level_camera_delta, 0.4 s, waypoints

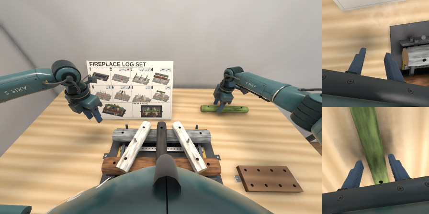R 322 491 478, 0 100 1, -4 1 -100, 54. L -278 392 317, -1 100 0, 93 1 -37, 40. Base. Head 2 46. Camera 525, 0 72 70, 100 0 0

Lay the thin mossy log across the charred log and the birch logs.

R501513500500500500460 L500500500 B500500500
